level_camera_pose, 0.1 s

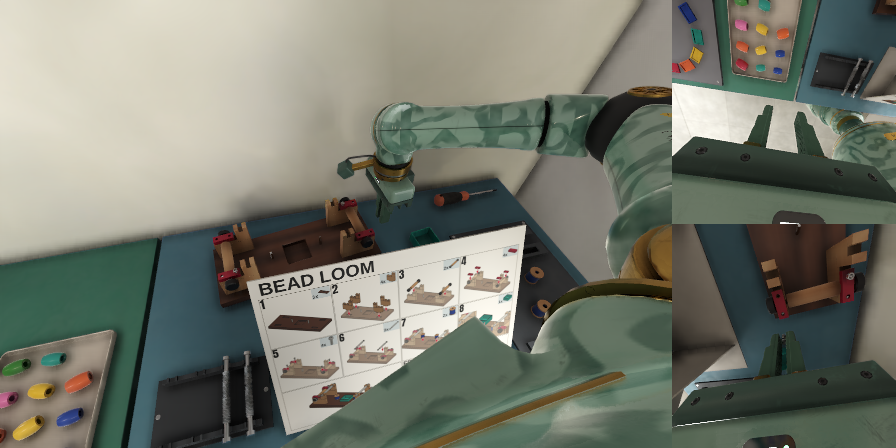R 101 479 420, 0 100 -1, -33 1 94, 8. L -422 299 25, 3 100 -6, 98 -2 18, 32. Base. Head -31 50. Camera 609, 0 77 64, 100 0 0
R525620355500600499467501594008 L394575256503600494598498518032 B500500500 E500500

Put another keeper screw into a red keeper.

R515621352499600499465500594000 L395575256
